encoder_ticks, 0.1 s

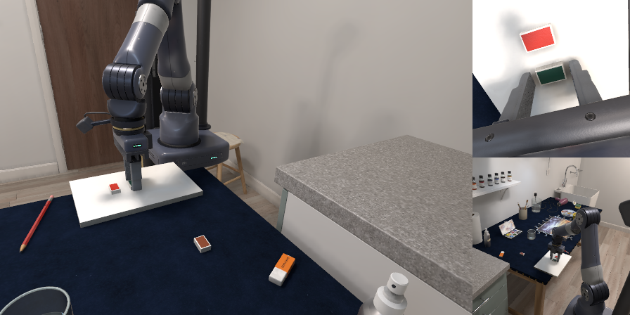R joints 38 32 93 0 55 52, 399 -261 809, 1 0 -100, -100 0 -1, 44. Torso joints 368. Camera 998 -402 1137, -74 54 -40, 56 83 8
2478,2411,3103,2051,2675,2640,44,368

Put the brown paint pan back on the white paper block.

2475,2405,3095,2051,2690,2643,50,368
